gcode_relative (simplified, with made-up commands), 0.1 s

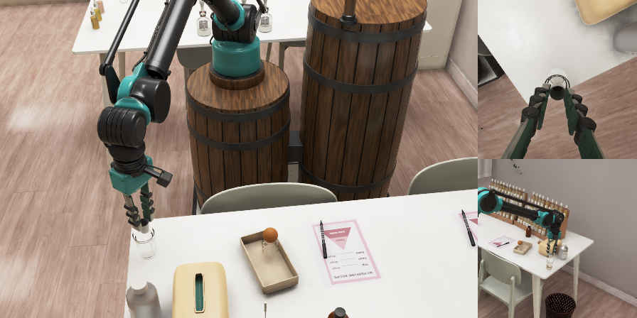R 440 737 830, 0 0 -100, 59 81 0, 24. Camera 217 1539 1655, 0 -77 -64, -100 2 -3

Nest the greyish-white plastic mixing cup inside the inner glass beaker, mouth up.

G91 G1 X1.4 Y-0.8 Z-1.3 A0.0 B0.0 C0.0 S21.4
